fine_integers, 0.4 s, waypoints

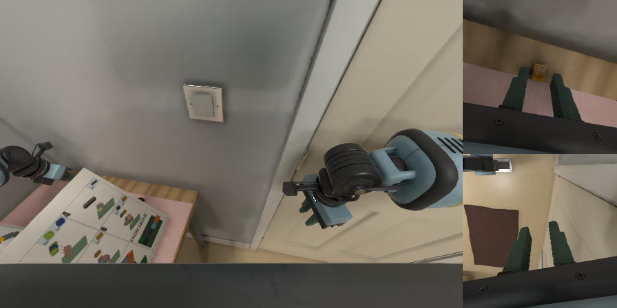R 318 -206 152, 0 1 -100, 99 17 0, 24. L 519 639 32, 33 -5 -94, -13 -99 0, 30. Base. Head 0 48. Camera 147 0 591, 67 0 -74, 0 -100 0
31816,-20580,15201,-20205,-23937,-79,2450,51866,63851,3200,30656,-1987,5277,3000,0,0,0,-8,8373

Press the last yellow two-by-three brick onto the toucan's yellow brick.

31848,-20555,15157,-20203,-23933,-75,2450,52426,63827,1713,30670,-2000,5288,3000,9,1,-1,-1,8374
